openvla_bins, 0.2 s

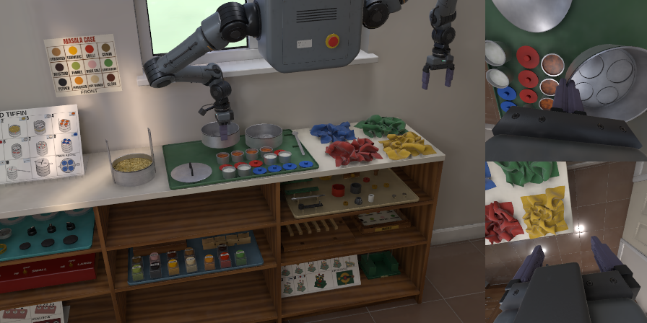R 805 -319 2089, 4 89 45, 98 -14 17, 94. L -81 -106 2150, 4 89 46, -23 -44 87, 4. Base. Camera 1822, -4 -89 -45

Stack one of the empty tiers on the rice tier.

128 128 128 128 128 128 255 111 136 100 128 122 125 0 128 128 128
